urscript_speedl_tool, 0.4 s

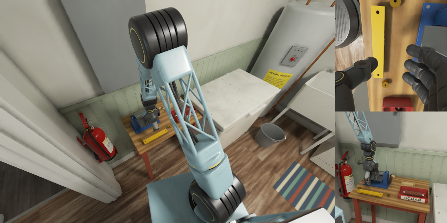R -113 799 569, 0 100 0, -56 -1 83, 49, tips 0 -37 176, 30 35 178, 0 35 178, -30 35 178. Camera 916, 0 75 67, 100 0 0

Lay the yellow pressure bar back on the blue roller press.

speedl(in_tool([-0.003, -0.077, 0.121, 0.00, 0.00, 0.00]), a=5)
rq_move(172)
set_thumb([0.000, 0.000, 0.000])
set_index([0.000, 0.000, 0.000])
set_middle([0.000, 0.000, 0.000])
set_ring([0.000, 0.000, 0.000])
